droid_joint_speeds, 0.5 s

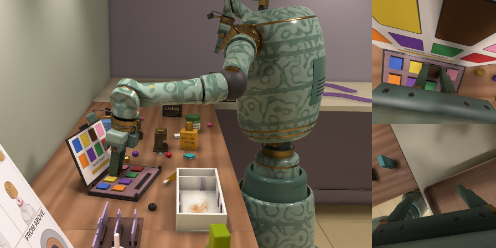R joints 84 68 -46 133 141 -131 90, 409 -280 238, 25 9 -97, 34 -94 0, 110. L joints 134 118 -118 73 108 -93 1, 227 748 28, 17 5 -98, 25 -97 0, 28. Torso joints 256. Base. Camera -485 1662 499, 46 -84 -28, -88 -48 2

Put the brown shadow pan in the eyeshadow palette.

[0.00, 0.00, 0.00, 0.00, 0.00, 0.00, 0.00, 0.00, -0.01, 0.00, 0.00, 0.01, 0.00, 0.00, 0.01, 0.79, 0.000, 0.000, 0.000, 0.000]
